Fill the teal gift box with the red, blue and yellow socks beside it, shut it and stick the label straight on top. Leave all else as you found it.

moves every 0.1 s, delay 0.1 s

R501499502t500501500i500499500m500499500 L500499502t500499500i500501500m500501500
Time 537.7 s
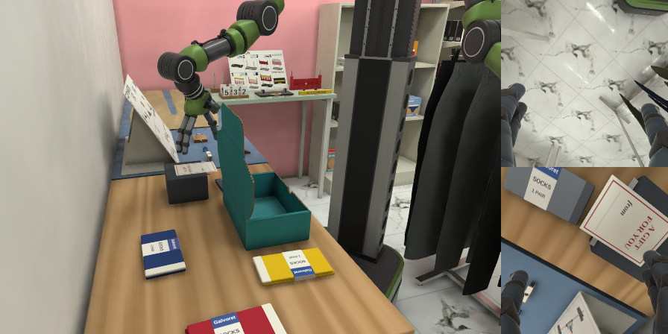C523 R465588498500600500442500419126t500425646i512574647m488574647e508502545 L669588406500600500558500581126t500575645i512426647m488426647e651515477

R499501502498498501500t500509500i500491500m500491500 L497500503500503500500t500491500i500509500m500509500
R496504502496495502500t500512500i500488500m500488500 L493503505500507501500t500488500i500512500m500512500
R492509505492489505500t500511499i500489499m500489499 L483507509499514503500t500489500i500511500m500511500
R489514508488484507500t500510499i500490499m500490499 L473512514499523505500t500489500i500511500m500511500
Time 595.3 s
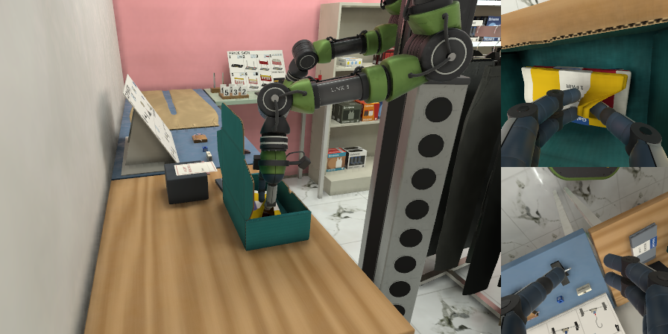C523 R527584549466591476504475403044t500469646i512530647m488530647e629505550 L513603433493596528507528404008t500512646i512487646m488488646e598519438

R486496475487505493500t500505500i500495500m500495500 L501493499499499501500t500502500i500499500m500498500
R481494465481507490500t500501500i500499500m500499500 L502485499499497503500t500502500i500497500m500497500
R476491455476508488500t500507498i500495499m500495499 L503472499499495506500t500503500i500496500m500496500
R474489450473509486500t500503500i500497500m500497500 L505462499498494508500t500508499i500492500m500492500
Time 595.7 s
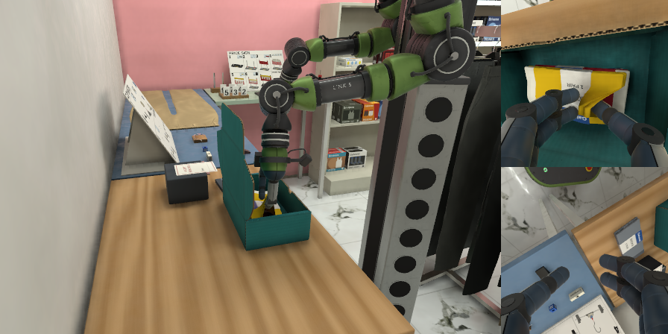C523 R523583541470589465496462408034t500474646i512525647m488525647e624509551 L513600433491596527508528404013t500515646i512485646m488486646e599519438

R473485447471510484500t500505499i500496499m500496499 L507460501497497508500t500515499i500485500m500484500
R473483445469510483500t500499501i500501500m500501500 L508464505495504508500t500513499i500488500m500487500
R472479445469510483500i500500501m500500501 L509475512493516506500i500492500
R472478445469510483500i500500501m500500501 L509486518491526504500
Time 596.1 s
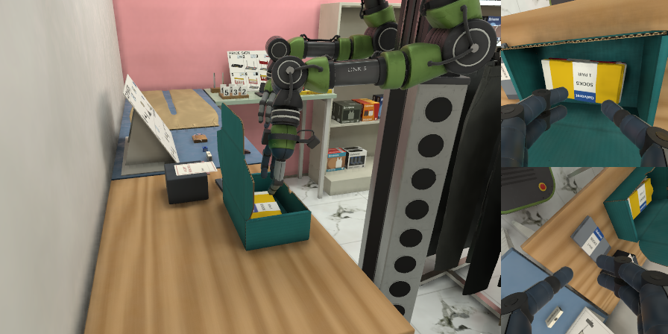C523 R514579524479578441478437425027t500478645i512522646m488522646e610517550 L515588434482596523507525403040t500529645i512472647m488472646e608515436

R472476446469510483500 L509495522489533502500
R472476447469510482500 L510500524489536501500
R472476447469509482500 L510501524488538501500
R472477448470509482500 L510501524489539501500
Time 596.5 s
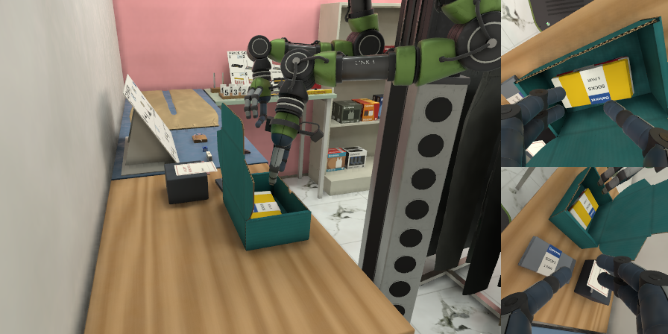C523 R505571506483558420458423453028t500477646i512522647m488522647e595522549 L518586440487598517472513405043t500531645i512470647m488470646e611513424

R471479449470509481500 L511501523488539501500
R470481450470510481500 L511501523489539502500
R468484451470510481500 L512502523489538502500
R468487452471510481500 L512502523489538502500
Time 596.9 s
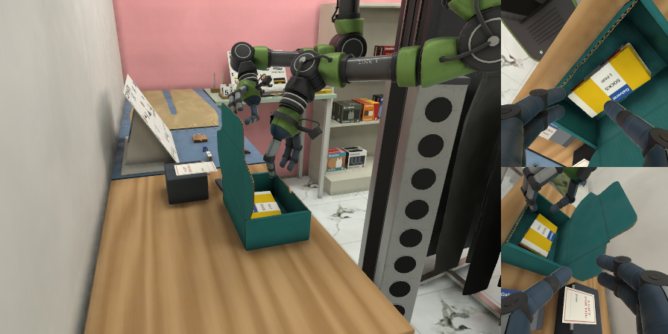C523 R496564489484533407439423483028t500477646i512522647m488522647e581525548 L522586447491599508434501425043t500531645i512470647m488470646e607511409

R468491455473510482500 L512502522489537501500
R470494459475509483500 L511501520490535501500
R475496468480508486500 L509501517492529501500
R482498477485506489500 L507500513494521501500
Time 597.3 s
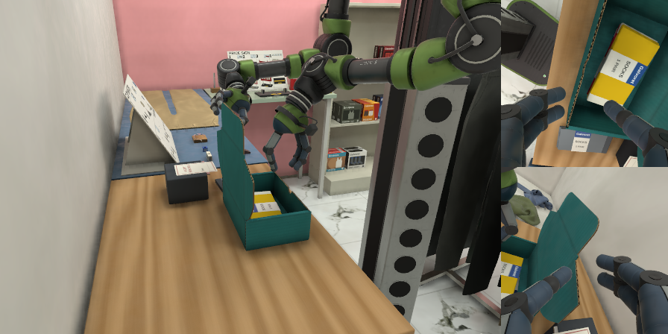C523 R486561474478508403425435511028t500477646i512522647m488522647e569525546 L525587454491600500410492457043t500531645i512470647m488470646e598510397

R490499487 L505500508496512501500
R496499494
R499499498498501499500
hold
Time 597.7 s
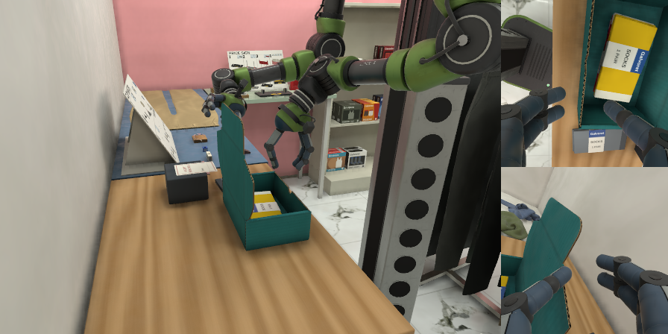C523 R482560470475500403421442521028t500477646i512522647m488522647e563525545 L526587456490599496405489471043t500531645i512470647m488470646e593510393

hold
hold
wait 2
R502499501 L502499501
hold
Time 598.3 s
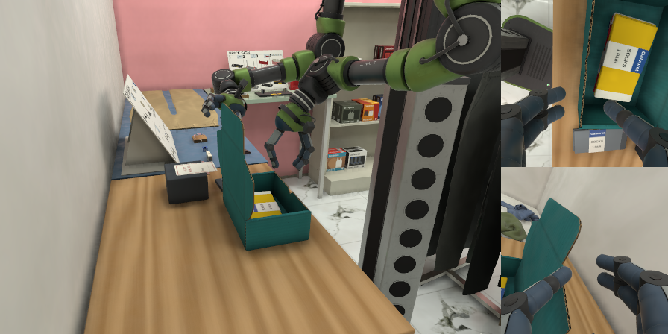C523 R482560470474500403421443521028t500477646i512522647m488522647e563525545 L526587456490599497405489471043t500531645i512470647m488470646e593510393

hold
hold
hold
R503500495500499500500 L500504500t500496500i500505500m500505500
R505499489500498500500 L500509500500501500500
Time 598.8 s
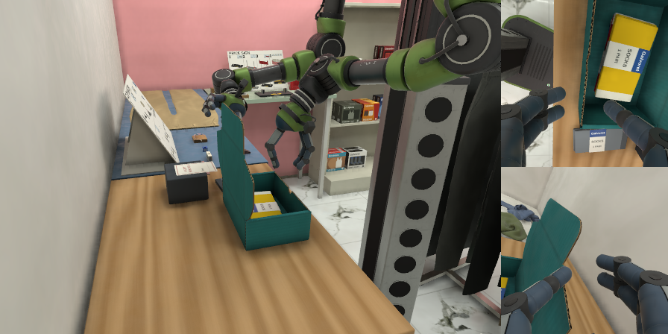C523 R482560470474500403421443521028t500477646i512522647m488522647e563525545 L527587456490599497405489471043t500531645i512471647m488470646e593510393

R508499481500495501500 L499518500t500496500i500505500m500505500
R509499475501492502500 L499525499t500496500i500505500m500505500
R508499473501488505500 L498529499t500496500i500505500m500505500
R507498475501485508500 L498530499t500496500i500505500m500505500
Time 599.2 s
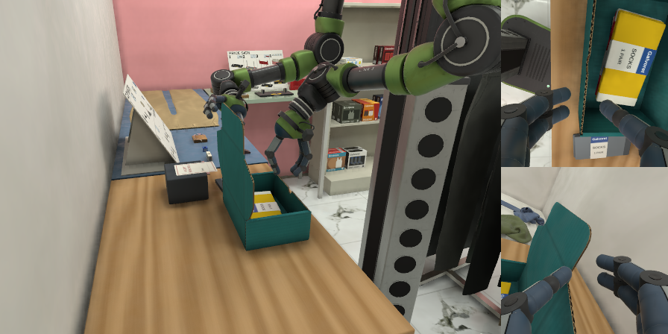C523 R484560464480500402420442516028t500477646i512522647m488522647e561525544 L526593456490599497405490471032t500525645i512477647m488477646e593511395

R505498481501486508500 L499526499t500496500i500505500m500505500
R503498488501488508500 L499520500t500496500i500505500m500505500
R502498493501490510500 L500512500t500496500i500505500m500505500
R501498496500491515500 L501506500t500496500i500505500m500505500
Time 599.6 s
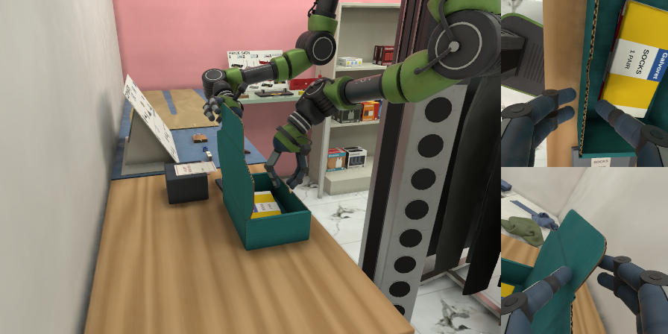C523 R486560457494500400424435504028t500477646i512522647m488522647e554523541 L525601456490599497405490471021t500520645i512483647m488482646e592513398

R502498498499490523500 Lt500496500i500505500m500505500
R503499498499490530500 Lt500496500i500505500m500505500
R506500500498491535500 Lt500496500i500505500m500505500
R508501500498494538500 Lt500496500i500505500m500505500
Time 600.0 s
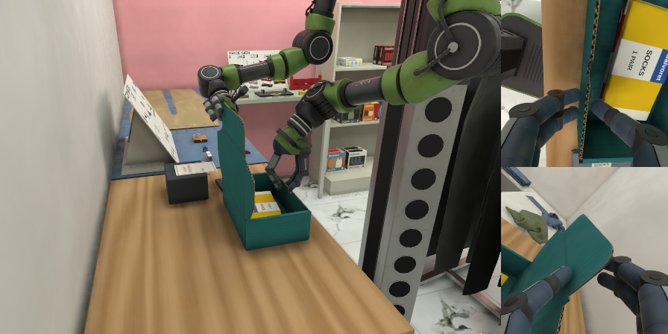C523 R486559456505499400443418498028t500477646i512522647m488522647e552523540 L525602456490599497405490471010t500516645i512489647m488488647e592513398

R509502501497497540500 Lt500496500i500505500m500505500
R509503501497500541500i500498499 Lt500496500i500505500m500505500
R510503501497502541500 Lt500496500m500504500
R509504501497505540500t500501500 Lt500497499i500503499m500502499
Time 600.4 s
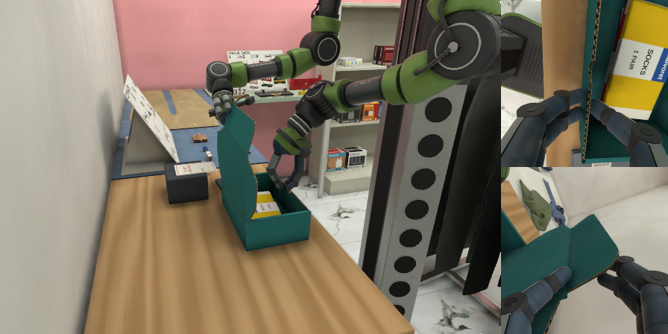C523 R489560457509500400482402499030t500477646i512525647m488522647e558524542 L525602456490599497405490471001t500512646i512494647m488494647e592513398

R509505500498507540500i500495499 Lt500491495i500507496m500506496
R508506500498509539500i500494499 Lt500485492i500511494m500510494
R509509501499508534500t500499500i500493499 Lm500509495
R509513501499507526500t500498500i500492498 Lm500509496
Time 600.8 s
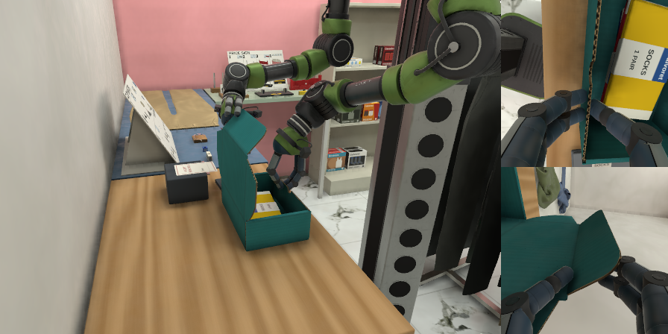C523 R491561457503500400525403501028t500479645i512526647m488522647e569525546 L525602456490599497405490471000t500511644i512495646m488496645e592513398

R509519502500505516500t500497500
R507524502i500491498
R504528501t500496501i500489498
R500527500i500488497
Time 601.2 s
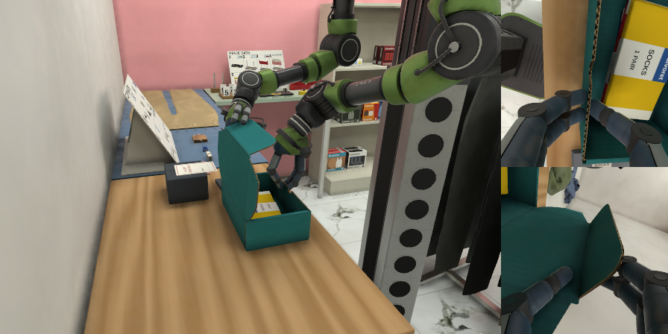C523 R493566457499500400542409500030t500477645i512528647m488522647e576525549 L526602456490599497405490471000t500511644i512495646m488496645e592513398

R499520499t500500501i500486497
R499510499500500498500t500501500i500486497
R501496499500499494500i500487497m500499499
R502484500500497489500m500498499
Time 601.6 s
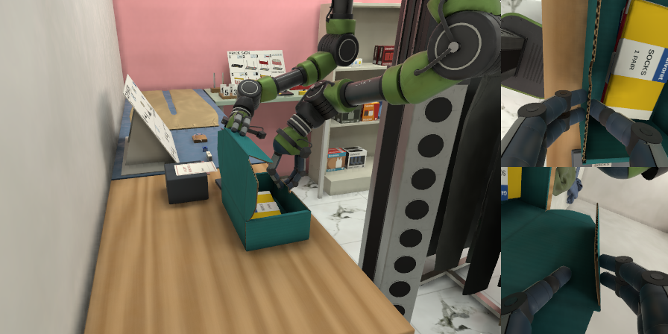C523 R493572457498500400542409500030t500476646i512523647m488524647e574525548 L525602456490599497405490471000t500510644i512495646m488495645e592513398

R502478500500497487500i500490497m500498499
R500479500501496486500
R500486500i500494498
R499492500500498494500i500496498
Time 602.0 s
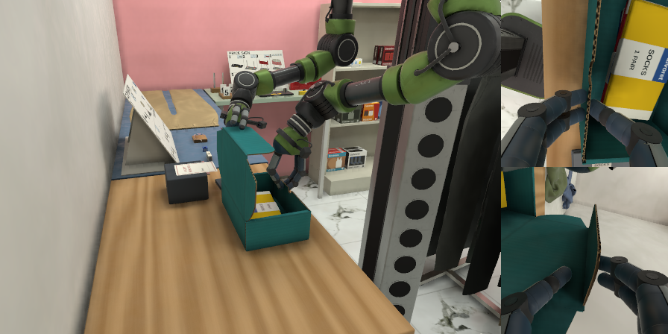C523 R494566456502500400530404500026t500477646i512517646m488522646e573525548 L525602456490599497405490471000t500510644i512495646m488495645e592513398

Ri500498499
Ri500499499
Ri500500499
Ri500501500
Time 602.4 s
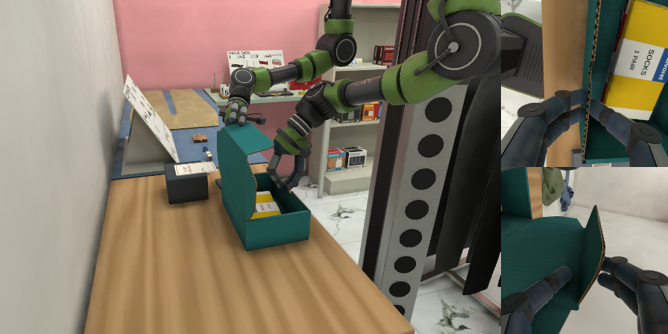C523 R493565456503500400526404501026t500477646i512517645m488522646e572525547 L525602456490599497405490471000t500510644i512495646m488495645e592513398

hold
Ri500500501
Ri500500501 Li500511495
Ri500501500
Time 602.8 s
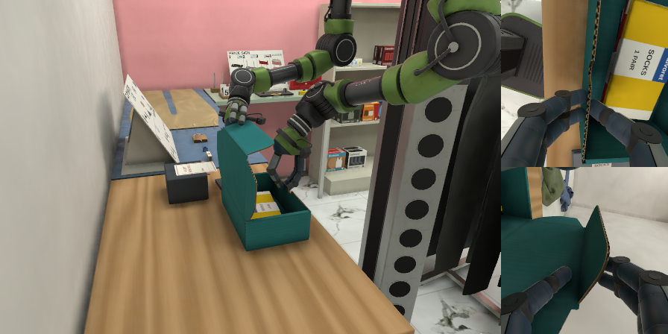C523 R493565456503500400526403501027t500477646i512520646m488522646e572525547 L525602456490599497405490471000t500510644i512495646m488495645e592513398

hold
hold
hold
Ri500499500
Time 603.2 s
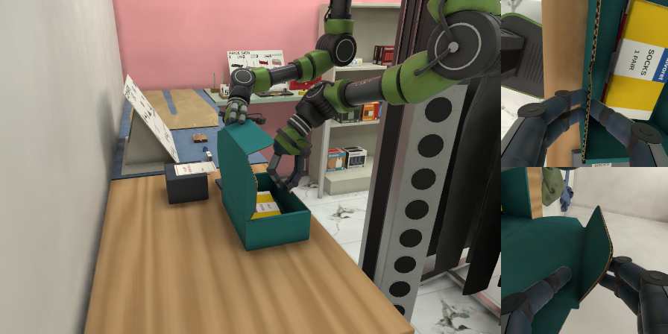C523 R493565456503500400526403501028t500477646i512522646m488522646e572525547 L525602456490599497405490471000t500510644i512495646m488495645e592513398

Rt500498499i500502500m500503500 Lt500488495i500510495m500508497
R501499501500500497500t500493499i500508500m500507500 L501498501t500495498i500504498m500503499
R500497502501499493500t500494500i500509500 L501497501t500501500i500499500m500499500
R498494503501498486500i500507500 L501490501t500502500i500498500m500498500
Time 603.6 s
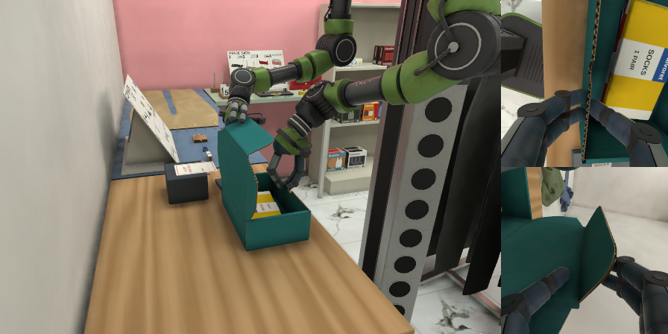C523 R493565456503500400525403501036t500473645i512527646m488526646e572525547 L525602456490599497405490471000t500511645i512494646m488495646e592513398

R495491505501497480500 L502483501501500500500t500503500i500497500m500497500
R493491512501496477500t500499500i500499500 L501469501503497500500t500504500i500496500m500496500
R490491520502496478500 L500456502505493500500t500510500i500487500m500487500
R490489529502496484500 L497441504509486501500t500518500i500480500m500480500
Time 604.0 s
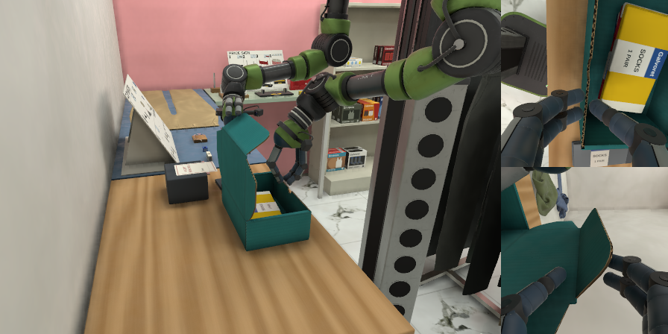C523 R492562459506500400504400500042t500470645i512531646m488529646e568525545 L526596456490600498405490470007t500515645i512490646m488491646e593512396

R490484535 L494431505513480501500t500513500
R493472532501498501500 L493426506515477501500
R495458524501498508500 L492426506516477501500m500495500
R498445513501499513500 L494437505513480501500i500498500
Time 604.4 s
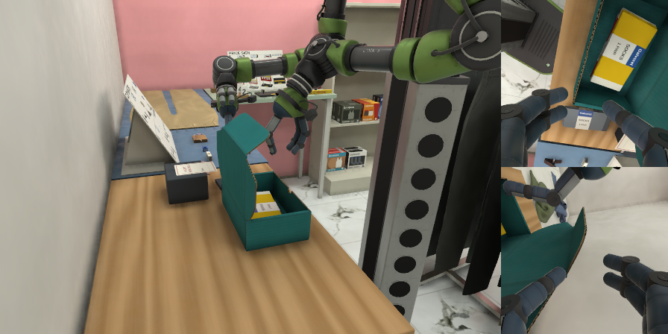C523 R488556468509501400495400499042t500470645i512529646m488529646e565525545 L523575458488599510414495450040t500530645i512472646m488473646e599509395

R499438503500499514500 L495452503510485501500
R499444498500500513500 L498471502506491501500
R500456497500500510500 L499485501
R500473498499500506500 L500495500501498500500
